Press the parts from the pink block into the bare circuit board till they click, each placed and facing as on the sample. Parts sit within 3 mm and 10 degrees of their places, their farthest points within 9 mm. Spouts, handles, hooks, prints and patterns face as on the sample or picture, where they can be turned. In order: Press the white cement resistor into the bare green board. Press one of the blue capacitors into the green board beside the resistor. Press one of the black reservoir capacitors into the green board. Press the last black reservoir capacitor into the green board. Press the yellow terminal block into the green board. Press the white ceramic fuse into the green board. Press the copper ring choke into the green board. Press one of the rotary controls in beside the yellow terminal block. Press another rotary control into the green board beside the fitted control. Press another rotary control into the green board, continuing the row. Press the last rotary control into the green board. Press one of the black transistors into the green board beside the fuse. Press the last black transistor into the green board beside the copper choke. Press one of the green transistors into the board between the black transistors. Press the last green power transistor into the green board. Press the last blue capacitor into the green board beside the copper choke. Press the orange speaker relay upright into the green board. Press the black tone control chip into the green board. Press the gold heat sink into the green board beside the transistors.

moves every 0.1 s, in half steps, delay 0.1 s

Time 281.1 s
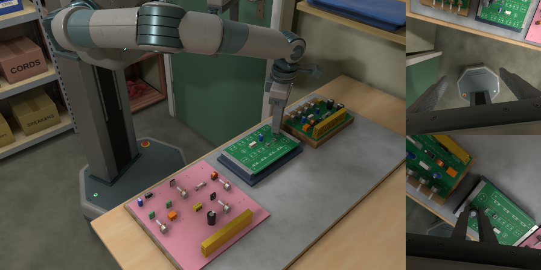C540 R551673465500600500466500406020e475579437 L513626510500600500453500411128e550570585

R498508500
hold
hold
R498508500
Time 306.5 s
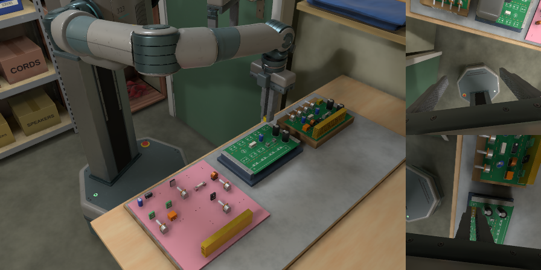C540 R545670473500600500564500423011e472589431 L513626510500600500453500411128e550570585

R498528502
R498522500
R498516500
R498512500
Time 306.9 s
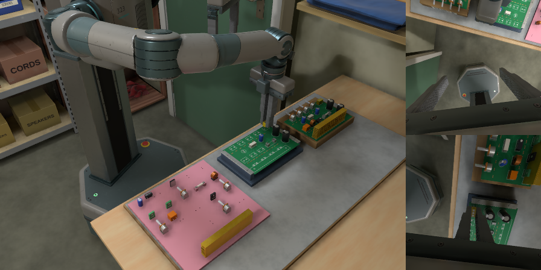C540 R545674473500600500564500423011e473591431 L513626510500600500453500411128e550570585

R498510502
R498508502
R498508502
hold
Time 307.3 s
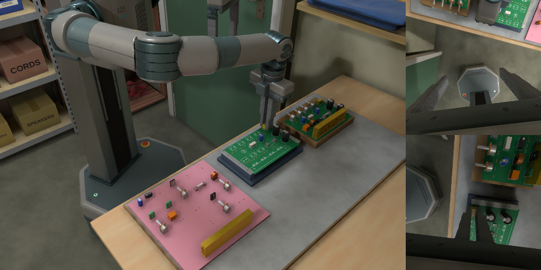C540 R545676473500600500564500423011e473592431 L513626510500600500453500411128e550570585

hold
hold
hold
R498500502500500500510
R498500502500500500508
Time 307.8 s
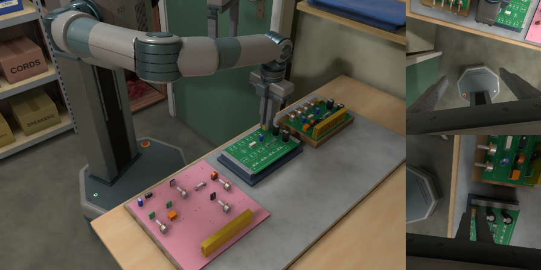C540 R545676473500600500564500423011e473592431 L513626510500600500453500412128e550570585

hold
hold
R498494500
R498484500
R498470498
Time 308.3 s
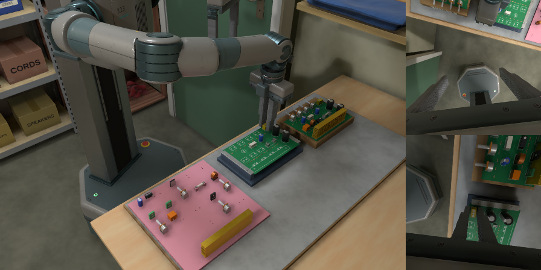C540 R545676473500600500564500423019e473592431 L513626510500600500453500411128e550570585

R489452491502500498500
R478436480504500496500
R461434461507500491500
R446442444509500487500
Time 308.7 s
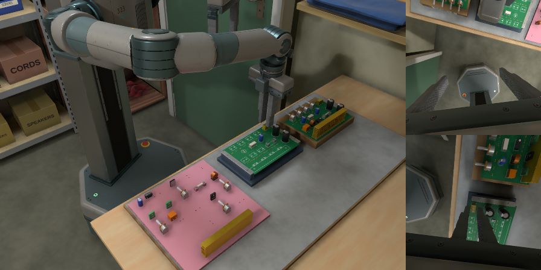C540 R543669471501600501564500423019e468588427 L513626510500600500453500411128e550570585

R426460423513500483500
R411476408517500481500
R400488395520500478500e328526396
R394494390520500476500e313534406
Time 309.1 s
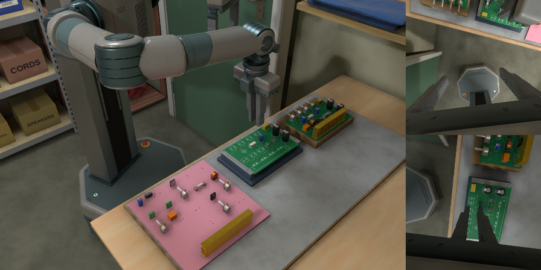C540 R533663460509599507564499423019e453588415 L513626510500600500453500412128e550570585

R391500388520500476500e306544420
R392510390520500476500e307550438
R394526392520500476500
R398542393520500476500
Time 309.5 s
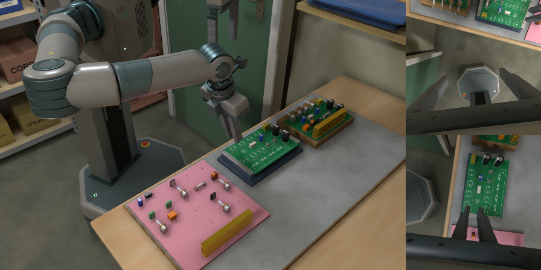C540 R514663439525595520564500423019e413596399 L513626510500600500453500411128e550570585

R407558405518500479500
R420564418515500483500
R437558436511500487500
R455544455507500491500
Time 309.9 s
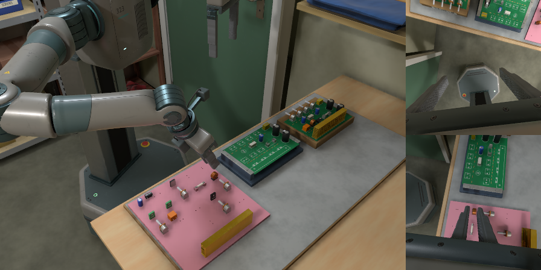C540 R499673424535589530564500423019e389605397 L512626510500600500453500411128e550570585

R474526474504500494500
R487510489
hold
R498498500
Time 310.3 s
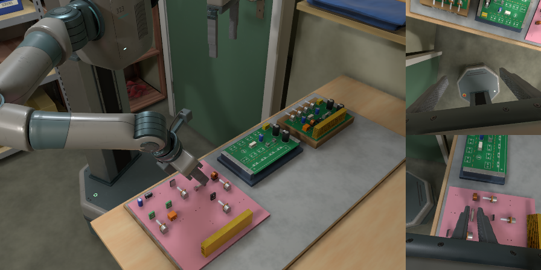C540 R495677419539587532564500423019e384607398 L513626510500600500453500411128e550571585

hold
hold
R498506502
R498514502
R500518502
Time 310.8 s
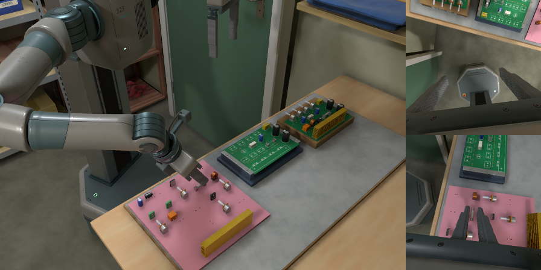C540 R495678419539587532564499423019e384607398 L513626510500600500453500412128e550570585

R500520502
R500514502
R498510504
hold
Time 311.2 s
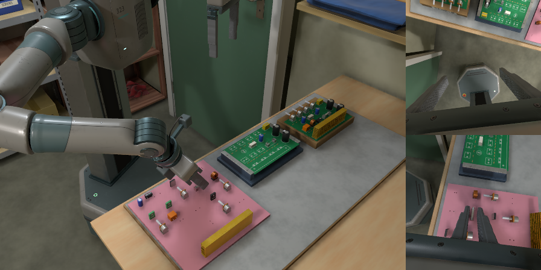C540 R495681419538587532564500423019e385608398 L513626510500600500453500411128e550570585

hold
hold
R500498502500500500481
hold
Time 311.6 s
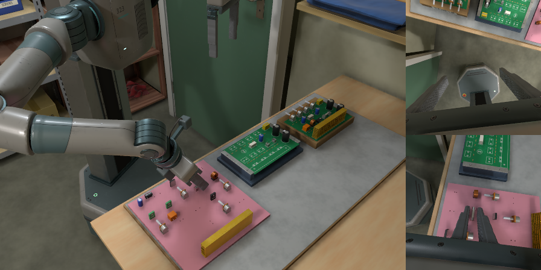C540 R495682419539587532564500423010e385608398 L513626510500600500453500412128e550570585

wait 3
R498496502
R498492502
R498488502
R500488502
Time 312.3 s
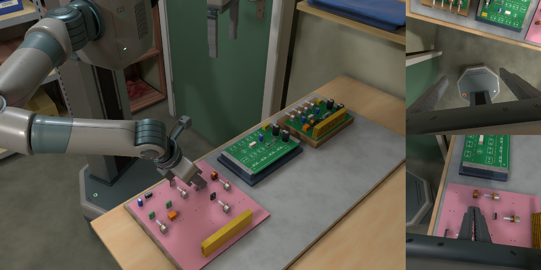C540 R495681419539587532564500423005e385608398 L513626510500600500453500411128e550570585

R500490502
hold
hold
hold
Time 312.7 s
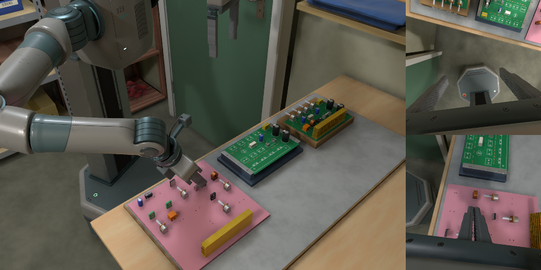C540 R495680419539587532564500423005e385608398 L513626510500600500453500411128e550570585

R502486506
R509472509
R521454518e528482496
R538438529e540476497
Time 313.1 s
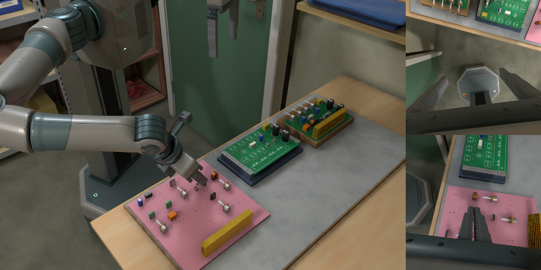C540 R496677420539587532564500423005e386607398 L513626510500600500453500412128e550570585

R559434544e564472497
R577436559
R596450571
R612464582
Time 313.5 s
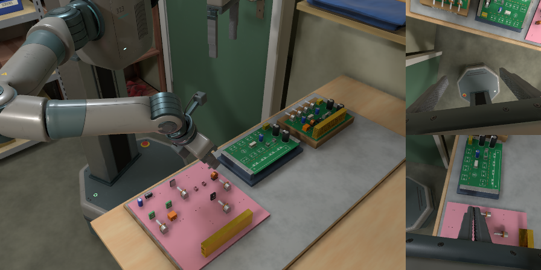C540 R508667428538587532564500423005e397603397 L513626510500600500453500411128e550571585

R623480587
R625490591e642486522
R623496589
R617498586
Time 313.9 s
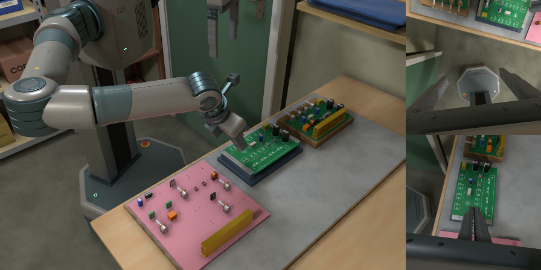C540 R525665440538587532564500424005e414601399 L513626510500600500453500411128e550571585

R604496575
R587496566
R566496549
R549498538
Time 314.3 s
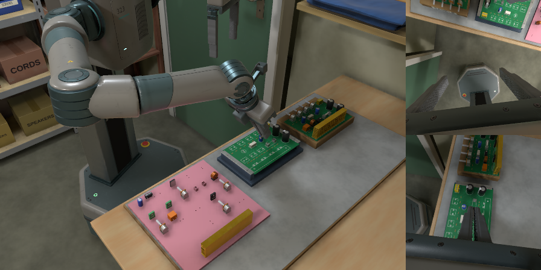C540 R543665452538587532564500423005e437600405 L513626510500600500453500412128e550570585

hold
R513498513
hold
hold
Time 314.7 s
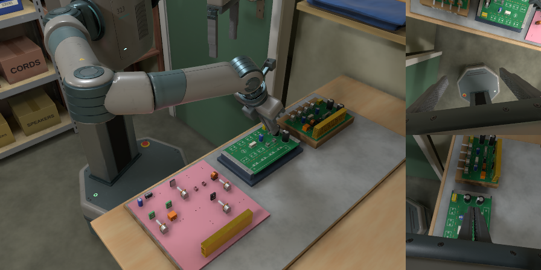C540 R547665455538587532564500423005e441600407 L513626510500600500453500412128e550570585

hold
R500506502
R500514502
R500524502
R500530504
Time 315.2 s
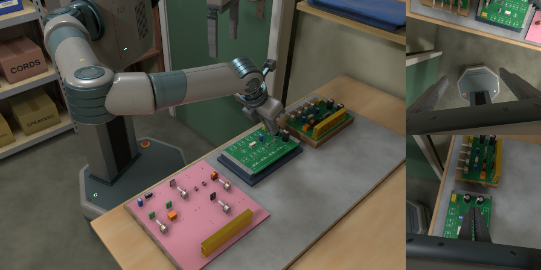C540 R547667455538587532564500423005e441601407 L513626510500600500453500411128e550570585

R498530504
R498528502
R498522502
R498516502
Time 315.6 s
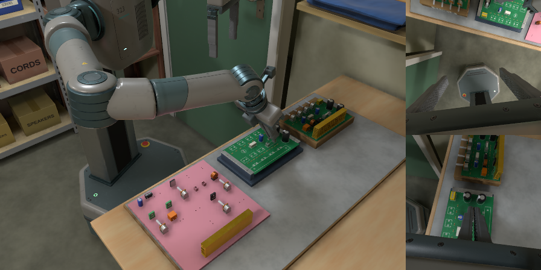C540 R547671455538587532564500423005e441603407 L513626510500600500453500411128e550570585

R498512502e508504503
R498510502
R500508502
R498508502
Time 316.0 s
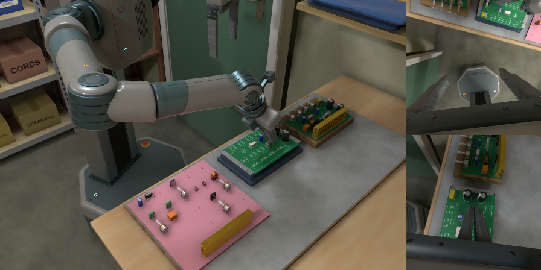C540 R547674455539586532564500423005e441604407 L513626510500600500453500412128e550570585

R498508502
R498508502
hold
R498508502500500502500
hold
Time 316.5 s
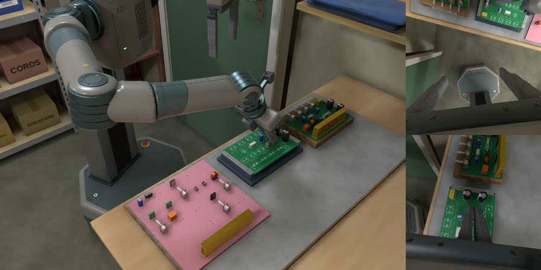C540 R547674455539586532564500423005e441604407 L513626510500600500453500411128e550570585

hold
hold
R498514502
R498520502
R498522502
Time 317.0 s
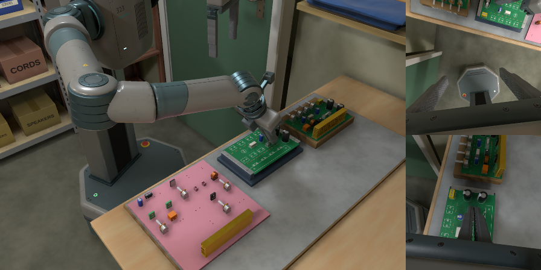C540 R547674455539586533564500423005e441604407 L513626510500600500453500411128e550570585

R498522502
R498522502
hold
hold
R498514502
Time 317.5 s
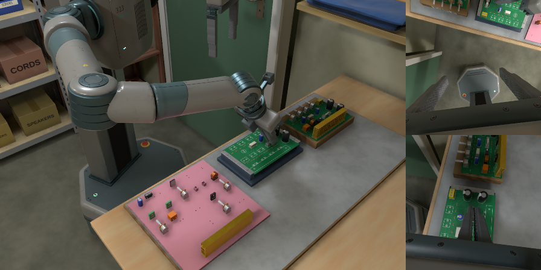C540 R547675455539586532564500423005e441605407 L512626510500600500453500411128e550570585

R498504502
R498502502
R498500502498500502510
R498500502498500500508
hold
